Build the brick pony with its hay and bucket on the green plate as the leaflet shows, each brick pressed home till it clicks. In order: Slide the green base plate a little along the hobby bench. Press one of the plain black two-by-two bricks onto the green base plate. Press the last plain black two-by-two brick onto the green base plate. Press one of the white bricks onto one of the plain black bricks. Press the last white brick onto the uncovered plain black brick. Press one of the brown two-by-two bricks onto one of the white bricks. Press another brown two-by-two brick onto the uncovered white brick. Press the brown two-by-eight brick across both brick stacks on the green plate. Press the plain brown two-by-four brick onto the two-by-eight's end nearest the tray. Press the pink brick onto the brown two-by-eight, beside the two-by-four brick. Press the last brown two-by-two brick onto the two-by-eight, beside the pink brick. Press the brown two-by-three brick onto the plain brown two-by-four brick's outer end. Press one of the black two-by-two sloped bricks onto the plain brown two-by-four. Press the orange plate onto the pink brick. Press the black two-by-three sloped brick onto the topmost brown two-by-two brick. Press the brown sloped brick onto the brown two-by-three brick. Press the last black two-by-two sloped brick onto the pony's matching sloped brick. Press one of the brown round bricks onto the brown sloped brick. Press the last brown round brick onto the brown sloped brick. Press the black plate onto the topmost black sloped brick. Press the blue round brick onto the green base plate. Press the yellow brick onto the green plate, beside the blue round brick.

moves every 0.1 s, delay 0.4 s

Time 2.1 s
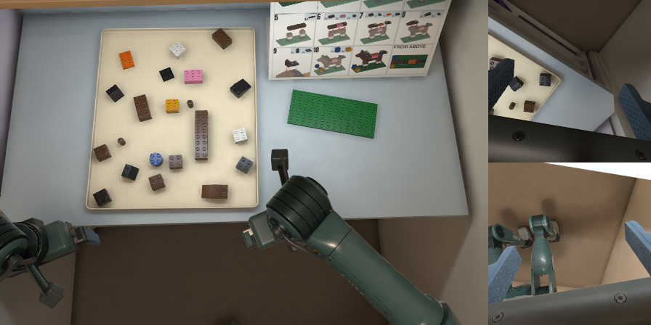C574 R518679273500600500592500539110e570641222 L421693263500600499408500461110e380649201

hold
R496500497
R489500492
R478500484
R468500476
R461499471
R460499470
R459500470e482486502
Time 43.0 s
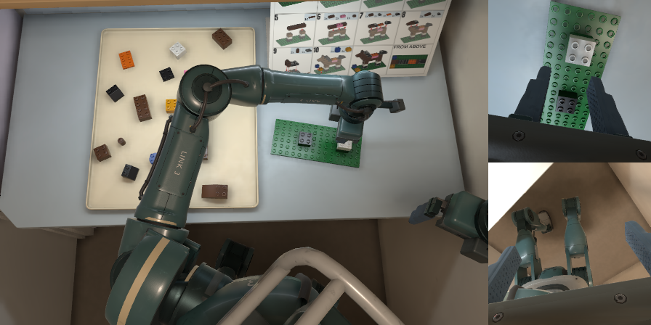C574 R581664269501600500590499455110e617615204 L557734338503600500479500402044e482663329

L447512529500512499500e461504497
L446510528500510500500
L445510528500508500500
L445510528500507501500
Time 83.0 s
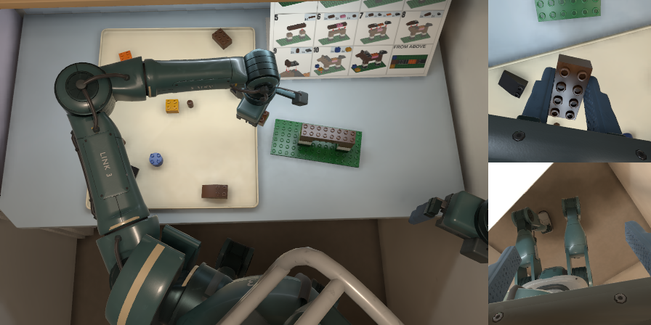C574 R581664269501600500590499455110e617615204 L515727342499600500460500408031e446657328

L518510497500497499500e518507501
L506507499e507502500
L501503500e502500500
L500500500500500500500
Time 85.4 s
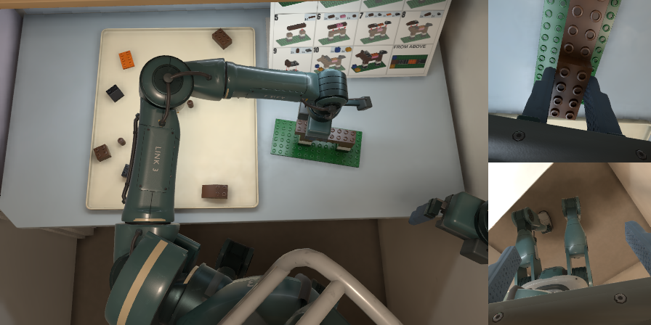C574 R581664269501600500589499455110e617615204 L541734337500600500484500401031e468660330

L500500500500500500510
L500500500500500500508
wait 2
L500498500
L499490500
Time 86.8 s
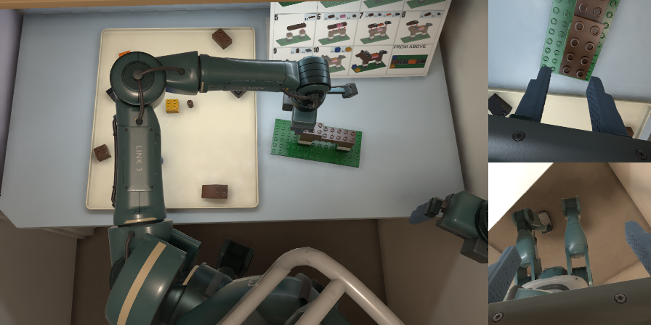C574 R581664269501600500590499455110e617615204 L530726341502600501489501401043e458657330

L453524532500498500500
L452522532500497501500
L452519532500496501500
L451512533501496501500
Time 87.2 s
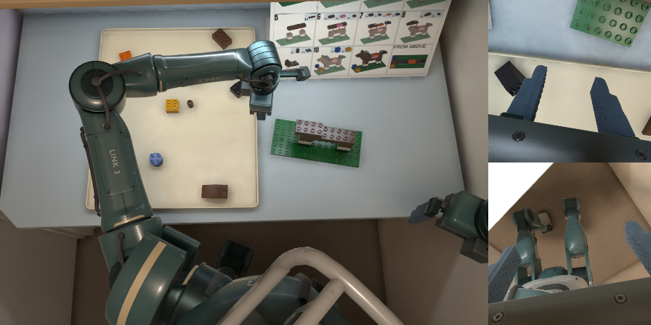C574 R581664269501600500589499455110e617616204 L507736354503600500492500400048e438662327

L451504533501495501500
L454496532500495501500e489499494
L459492528500495501500
L472496520500496501500
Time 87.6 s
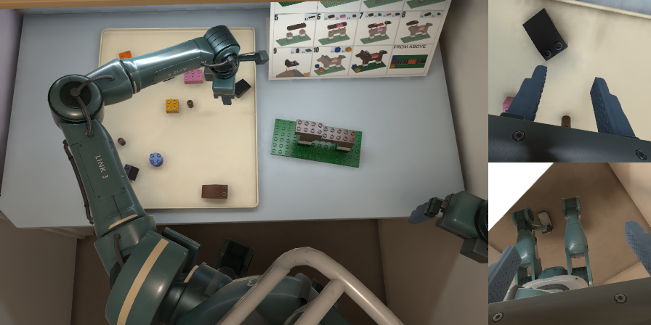C574 R581664269501600500590499455110e617615204 L486744368502600500497500400048e428667323

L485504510500497501500
L495505504
L499502501
hold
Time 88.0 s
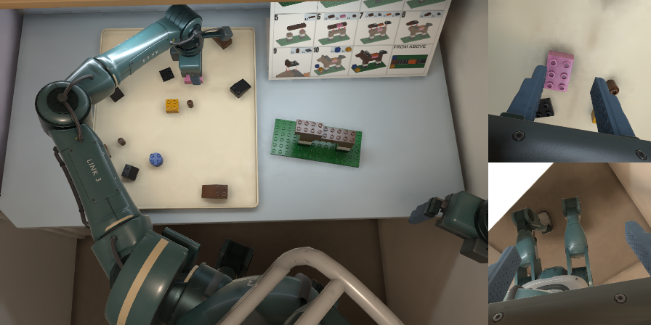C574 R581664269501600500590499455110e617615204 L468742380501600500504499400048e424668321

hold
L501512501
L501522501
L501524500
L501519500
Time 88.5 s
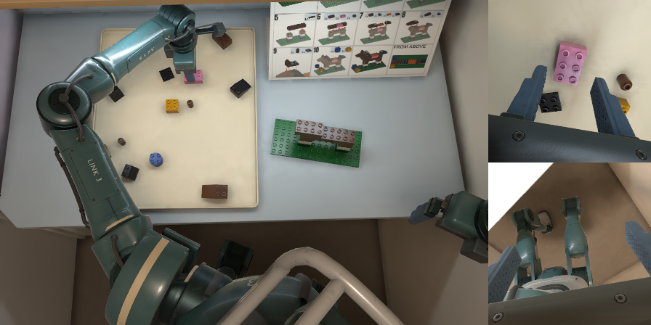C574 R581664269501600500590499455110e617615204 L467743381500600500505500400048e425668321

L500513500
L500507500
hold
hold
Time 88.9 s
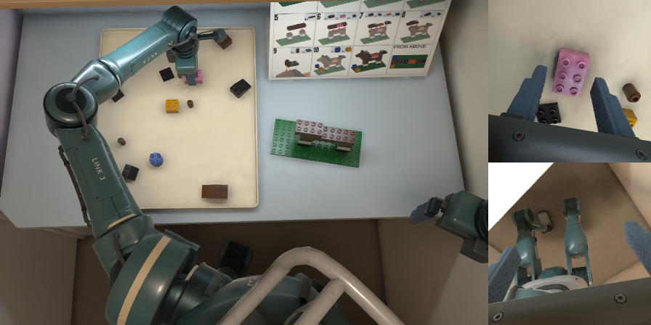C574 R581664269501600500590499455110e617615204 L467750381500600500505500400048e426671322

L500500500500500500472
hold
hold
hold
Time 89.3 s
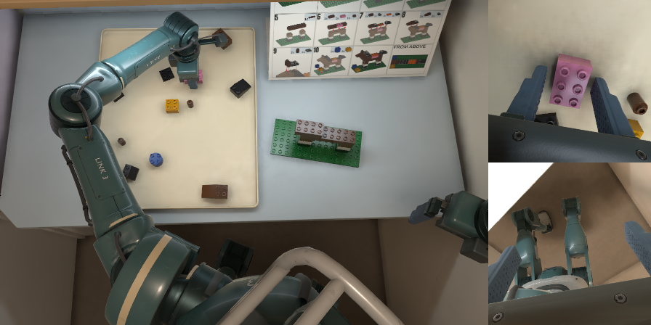C574 R581664269501600500590499455110e617615204 L467754381500600500505500400048e427672323

hold
hold
hold
hold
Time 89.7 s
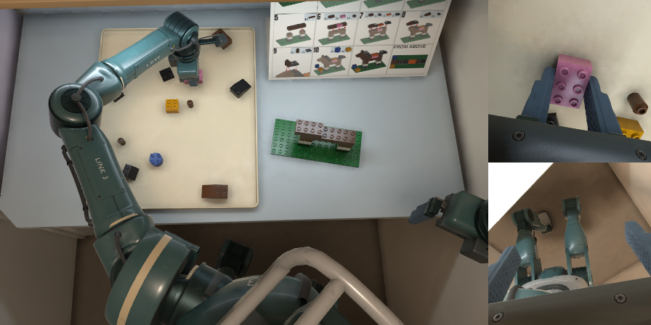C574 R581664269501600500590499455110e617615204 L467754381500600500505500400031e427672323

L502491498
L506481495
L517474484500501500500
L530472473500503500500
L538473468500504500500e502485500
L542476467499503500500e509484503
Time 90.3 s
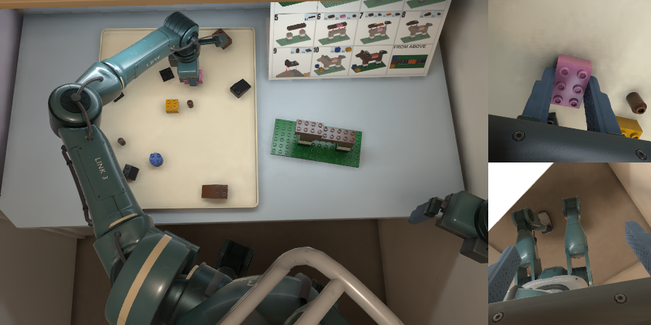C574 R581664269501600500590499455110e617615204 L468753381500600500505500400031e427672323

L545479468499503500500
L546481469500504500500
L548482469500504500500
L549484470500504500500
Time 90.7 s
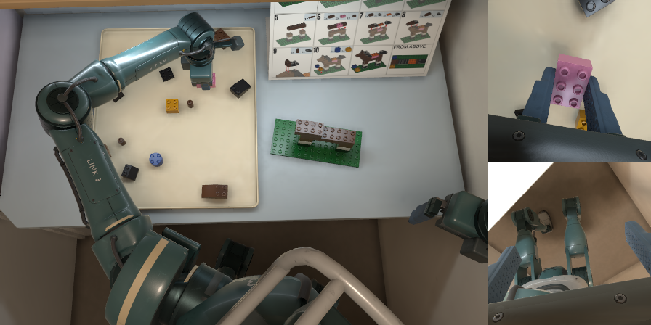C574 R581664269501600500589499455110e617615204 L482740369500600500501500400031e426665322

L550485472499504500500
L550486474499504500500e538490509
L551487476500504499500e541489507
L553488477500504499500e544490505
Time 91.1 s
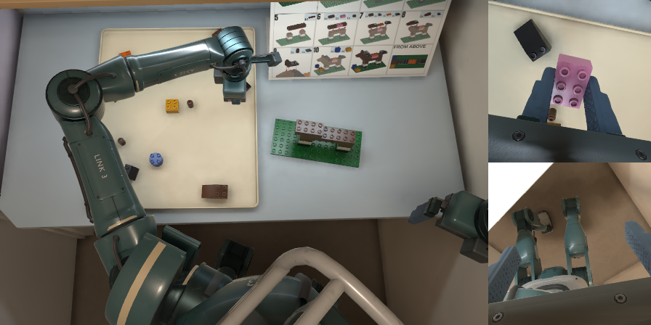C574 R581664269501600500590499455110e617615204 L499733357500600500496500400031e433661325

L554491478500504500500
L553494480500503500500
L551498482500503499500
L547502486500503499500
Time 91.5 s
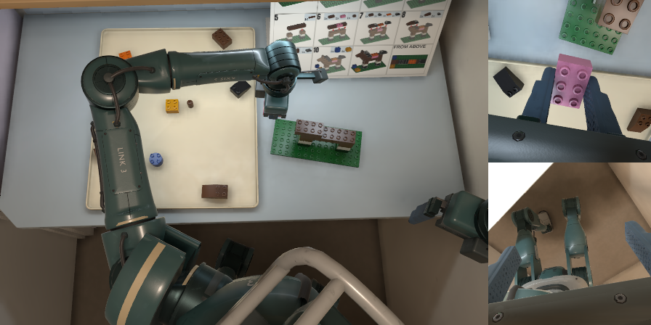C574 R581664269501600500590499455110e617615204 L521727346500600500490500400031e449657329

L532507492
L518509496
L506506499
L501502500
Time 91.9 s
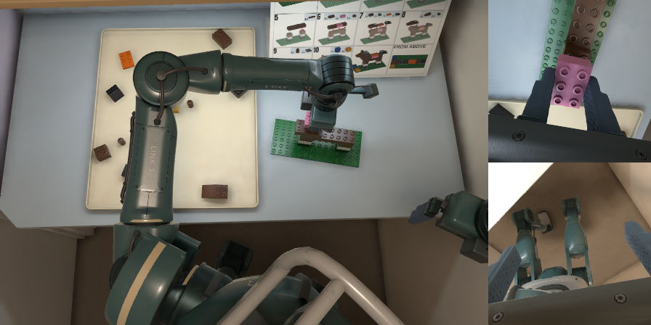C574 R581664269501600500590499455110e617615204 L547724337500600500485500401031e475656329

hold
hold
L499507500
L499514501
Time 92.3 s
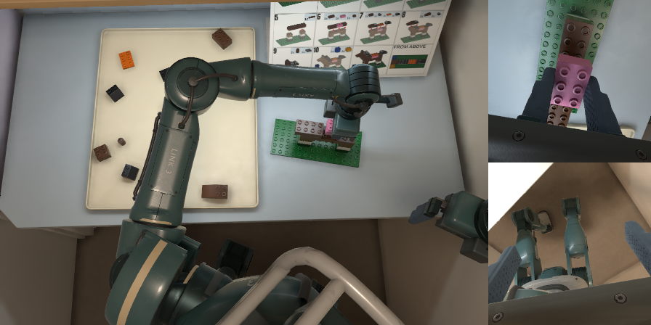C574 R581664269501600500590499455110e617615204 L554727335500600500484500401031e479658328

L499515501
L499511500
L499506500
L499504500
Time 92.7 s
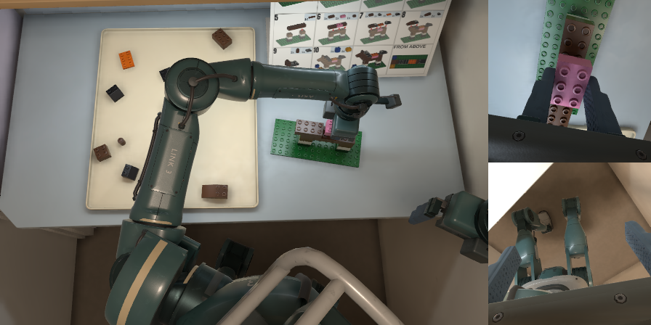C574 R581664269501600500590499455110e617615204 L553729335500600500484500401031e479659328

L500504500
L500505500
L499506500
L498510500500500501500
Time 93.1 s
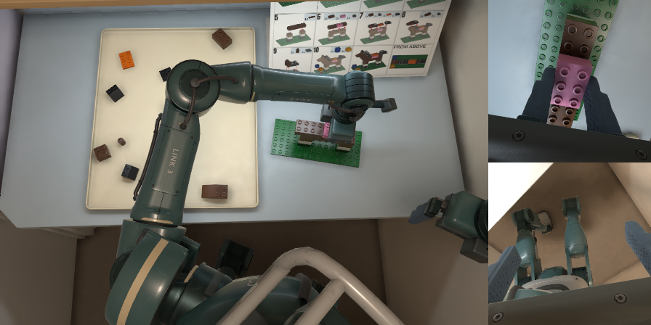C574 R581664269501600500590499455110e617615204 L553733335500600500484500401031e479661329

L498513500
L497514500
L497513500
L497512500
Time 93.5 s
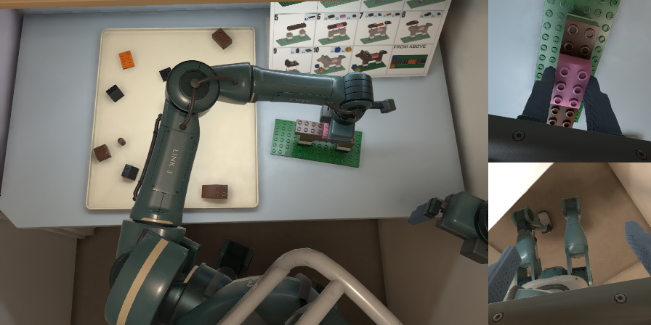C574 R581664269501600500590499455110e617615204 L553734335501600500484500401031e479662329

L498507500
L500501500
L500500500500500500500
hold
hold
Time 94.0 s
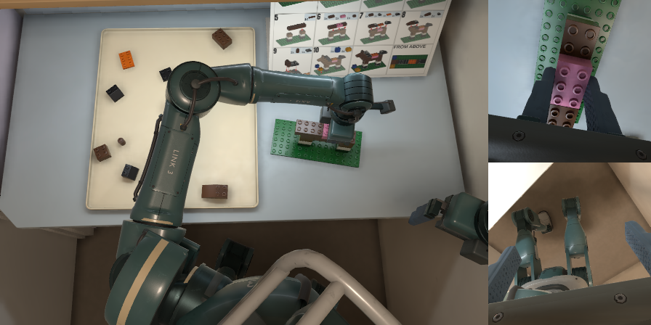C574 R581664269501600500590499455110e617615204 L553734335500600500484500401031e480662329

hold
L500500500500500500510
L500500500500500500508
hold
hold
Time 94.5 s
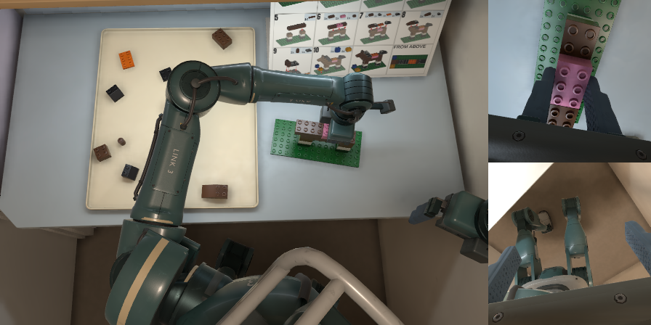C574 R581664269501600500590499455110e617615204 L553734335500600500484500401031e479662329

L500498500
L497490500e497491499
L490482500500499500500
L471479499500497500500
L451481497500495500500
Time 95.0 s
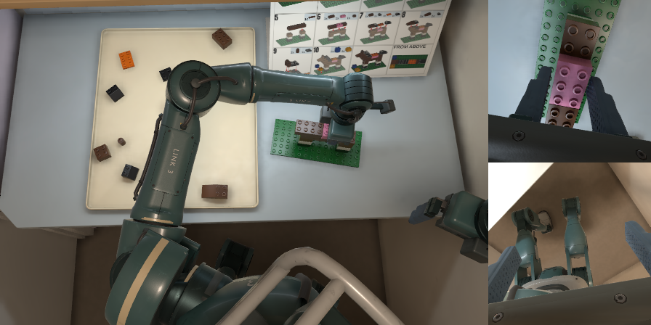C574 R581664269501600500590499455110e617615204 L553734335500600500484500401039e479662329

L439487497500493500500
L435493497500492500500
L435498497500492501500
L434500497500491501500e437502486
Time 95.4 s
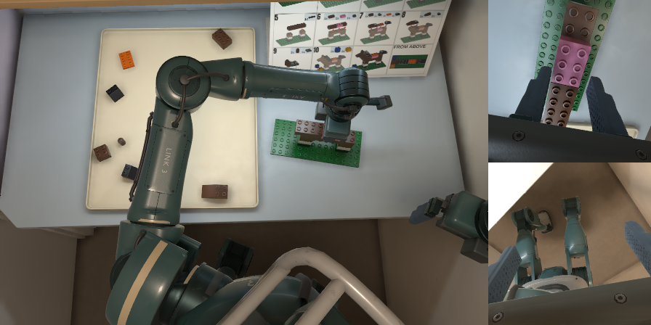C574 R582664269501600500590499455110e617616204 L544727335500600500487500401039e467656329

L434503496499491501500e437504480
L433504497499491500500
L433505497499492500500
L434506497500492501500
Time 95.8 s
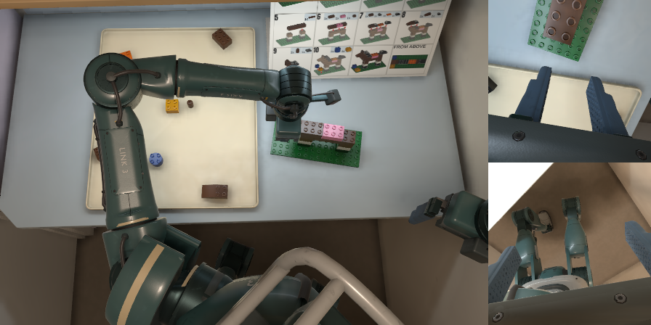C574 R581664269501600500590499455110e617615204 L517724333501600501498501400039e439655326

L435507496500491501500
L434508497500491501500
L434509497500492501500
L433511497499491501500
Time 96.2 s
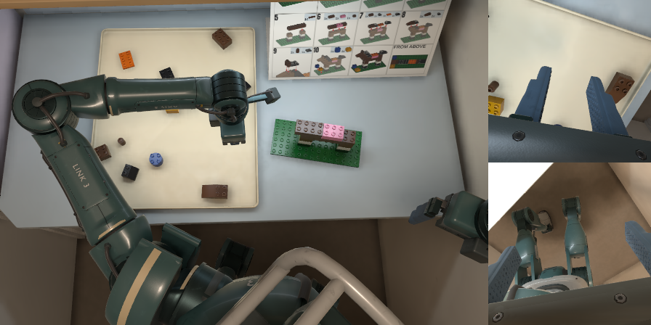C574 R581664269501600500590499455110e617616204 L492725332501600500510500400039e418660316

L433512496499491502500e473533443
L434512497500491502500
L435514497500491501500
L435517496499492501500
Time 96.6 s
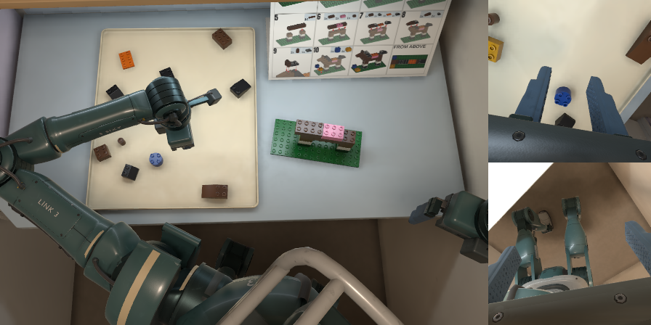C574 R581664269501600500590499455110e617616204 L464728330501600501522500402039e397672295

L439518497500493501500e496515460
L446519497500494501500e499512469
L463518498e500507481
L480515499
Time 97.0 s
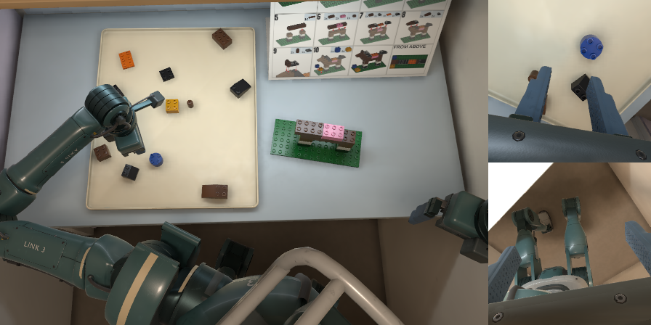C574 R581664269501600500590499455110e617615204 L433734328501600500536500407039e387687266

L492509500500499501500
hold
L500500500
hold
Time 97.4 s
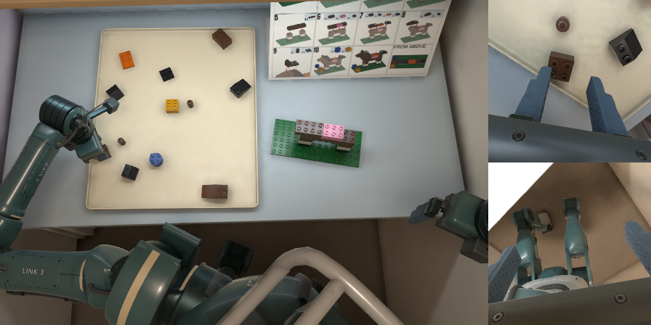C574 R581664269501600500590499455110e617615204 L414742327501600500542500409039e387690256

L500501501
L500509503500501500500
L499517505
L499516504500501500500
L500512502
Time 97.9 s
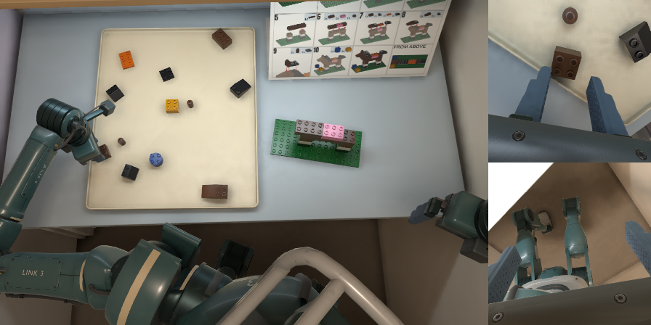C574 R581664269501600500590499455110e617615204 L413743327500600500543500410039e387690256

L500510500e501503501
L500511500e501504500
L500509500
L500506500
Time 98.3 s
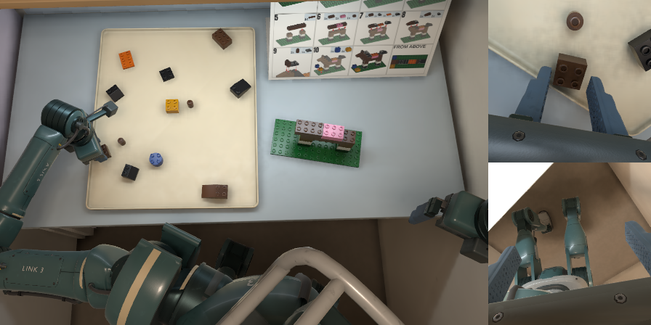C574 R581664269501600500590499455110e617615204 L413749328500600500542500409039e387689258

hold
hold
L500500500500500500481
hold
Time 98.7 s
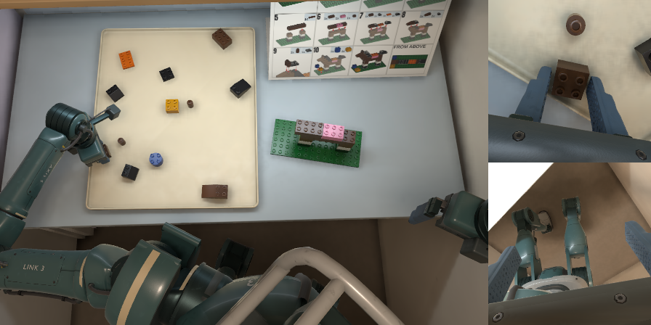C574 R581664269501600500590499455110e617615204 L413753328500600500542500409039e387690258

hold
hold
hold
hold
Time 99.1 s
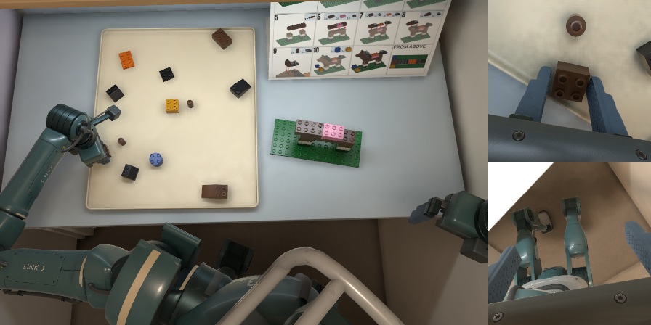C574 R581664269501600500590499455110e617615204 L413754328500600500542500409036e387690258

L504490500
L510479500500501500500
L527471501500503500500e500497511
L543468501500505500500e501494522
L553470502500506500500e503490533
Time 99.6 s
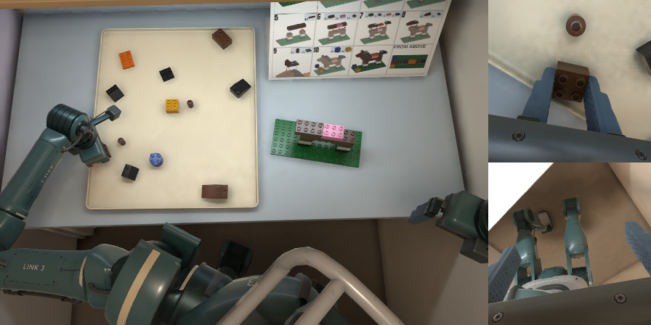C574 R581664269501600500590499455110e617615204 L413753328500600500542500409031e387690258

L558475502500507500500e506486541
L561480502500508500500
L563482502500508499500
L563485501499507499500
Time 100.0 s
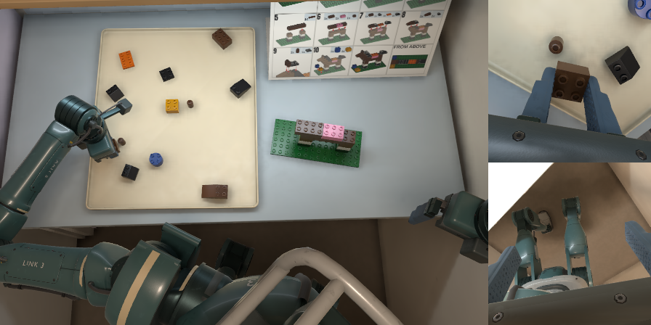C574 R581664269501600500589499455110e617616204 L427740329500600501537501407031e387687267

L563486501499507499500
L565487502500508499500
L564489502500508499500e543465550
L564490502500507499500e549466545
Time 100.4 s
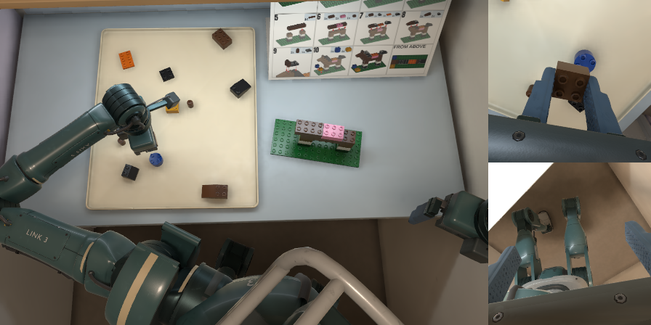C574 R581664269501600500590499455110e617615204 L453732330499600500526501404031e393676289

L564491503500507499500
L566492502500508499500
L565493502500508499500
L565494502500507499500
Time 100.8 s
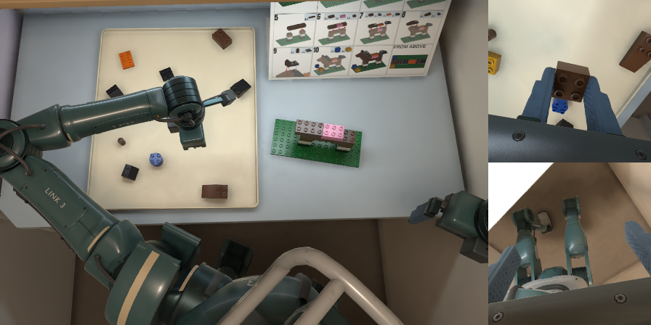C574 R581664269501600500590499455110e617615204 L480727331499600500515500401031e412661311

L566494503500507499500e563489517
L565496503500508499500e563491511
L565497502500508499500
L565499502500507499500
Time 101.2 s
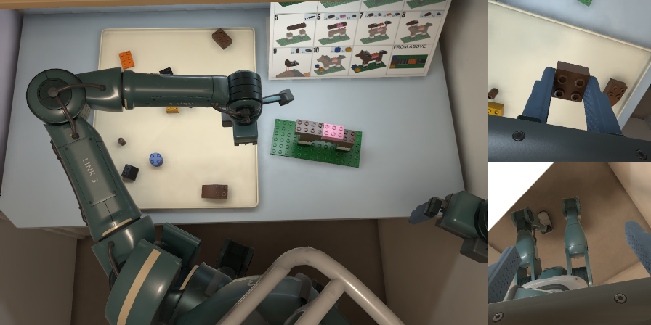C574 R581664269501600500590499455110e617615204 L508723332499600500504500400031e438653325

L565501503501507499500
L561504503501506499500
L554507503500505499500
L537510503500503499500
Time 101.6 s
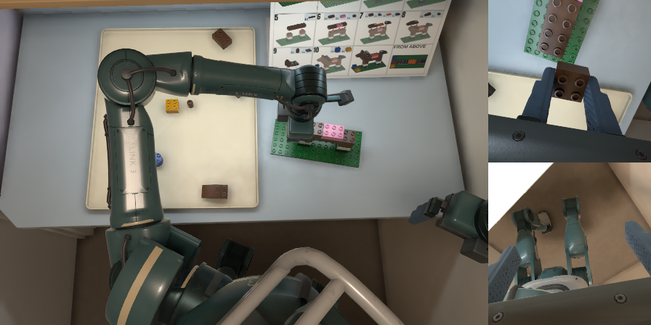C574 R581664269501600500590499455110e617615204 L532722332499600499494499400031e459651328

L520511503
L509507503
hold
hold
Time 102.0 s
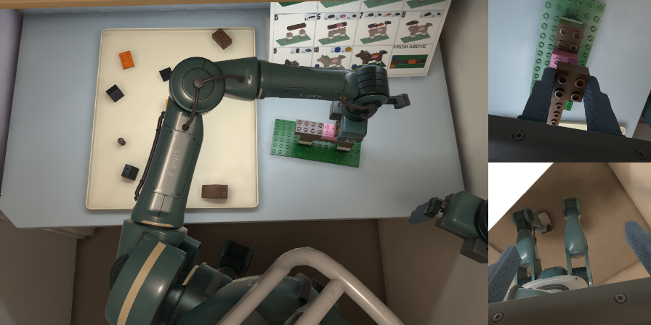C574 R581664269501600500590499455110e617615204 L560724333499600499485499401031e488657325

L499500500
hold
L500501500
L499507501
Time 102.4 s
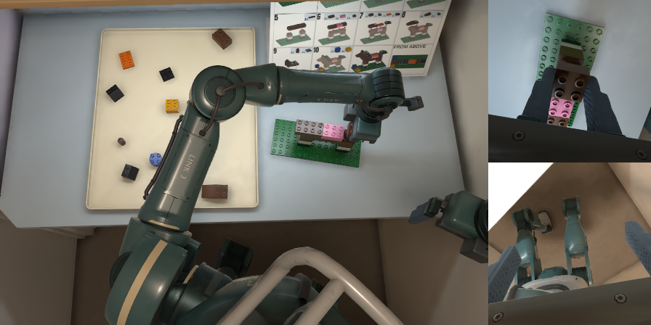C574 R581664269501600500590499455110e617615204 L564727334500600500484500401031e490658325

L498514501
L498514501
L499511500
L499507500
L499504500
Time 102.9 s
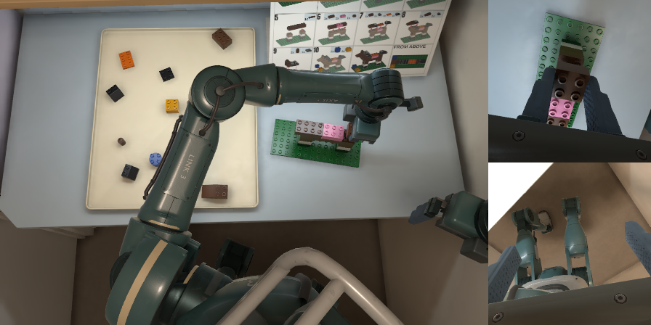C574 R581664269501600500590499455110e617615204 L563729334500600500484500401031e490659325

L500503500
L500505500
L500506500
L499508500
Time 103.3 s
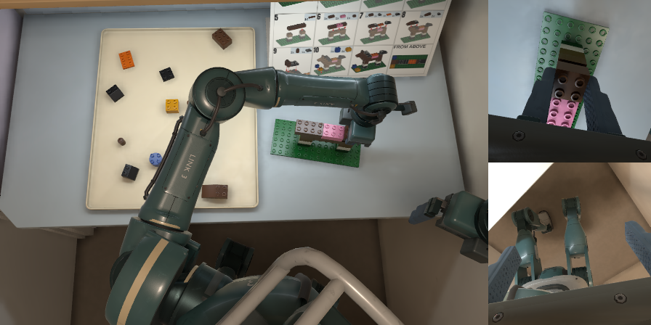C574 R581664269501600500590499455110e617615204 L563733334500600500484500401031e490661326

L498511500500500501500
L498512500
hold
hold
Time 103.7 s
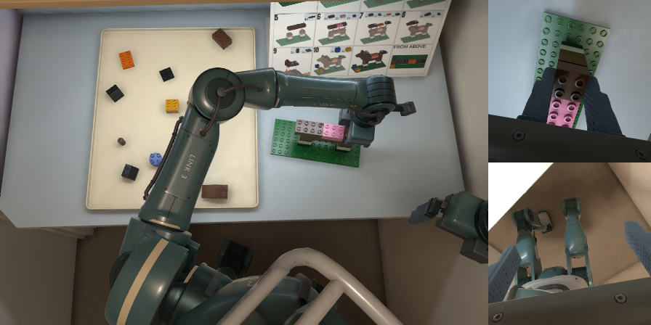C574 R581664269501600500590499455110e617615204 L563734334500600500484500401031e490661326

L499505500
L500501500500500500500
L500500500
hold
hold
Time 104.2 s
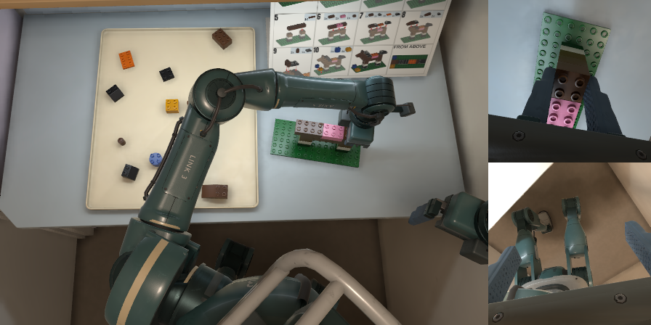C574 R581664269501600500590499455110e617615204 L563734334500600500484500401031e490662326

L500500500500500500510
L500500500500500500508
hold
hold
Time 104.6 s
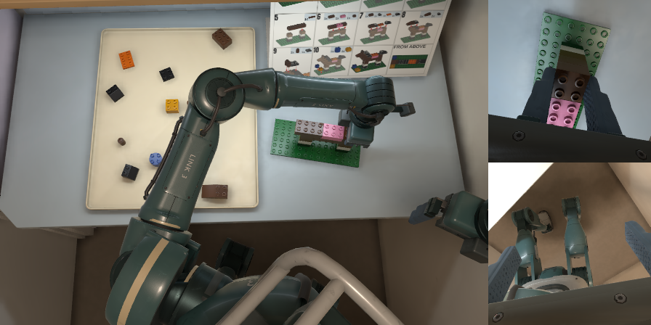C574 R581664269501600500590499455110e617616204 L563734334500600500484500401031e489662326

L499494500
L498485500500499499500
L492475502500493496500
L480469506499484492500e464477506
L468470513499477489500e447477507
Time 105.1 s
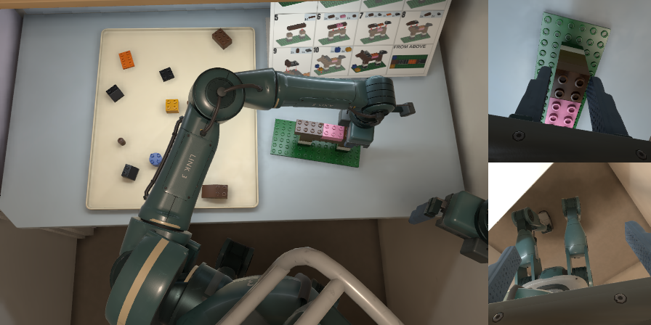C574 R581664269501600500590499455110e617615204 L563734334500600500484500401039e489662326

L459477520501473487500e435485506
L455486524502473486500
L451492526503473486500
L449498526505473487500
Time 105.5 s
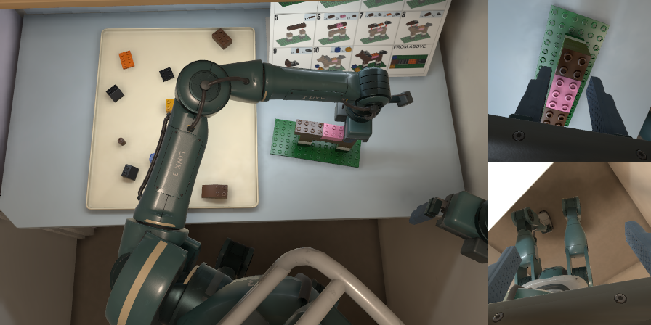C574 R582664269501600500590499455110e617615204 L559725335506600500496501400039e481656327

L449505524506473489500
L452509523506472490500
L453514524506470492500
L456517526506470494500e470510488
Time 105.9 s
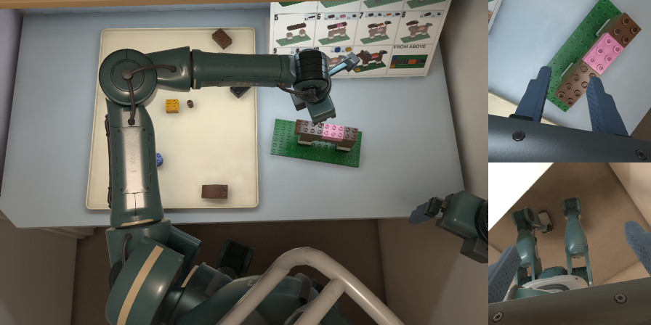C574 R581664269501600500590499455110e617616204 L536718346526596512541500409039e445652327

L460521530505470496500e480508492
L465522534505470497500
L466524537504469498500
L468524539503469499500
